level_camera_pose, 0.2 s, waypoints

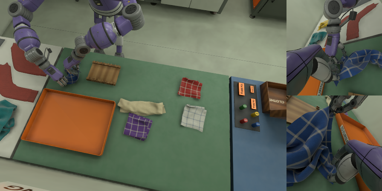R -508 955 495, 0 100 0, 76 0 -65, 26, tips 15 27 125, 21 67 125, 4 67 125, -13 68 122. L -392 847 513, 1 100 0, 94 -1 33, 0, tips 15 -38 125, 22 -50 125, 4 -49 126, -12 -47 122. Base. Camera 971, 2 93 38, 100 -2 0
R373739374500600500576500435026t500500500i500500500m500500500r500500500 L402712378501600500594499533000t500500500i500500500m500500500r500500500 B500500500

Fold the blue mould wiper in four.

R373740374500600500576500435016t500506500i500495500m500495500r500494500 Lt501488496i499507498m500504498
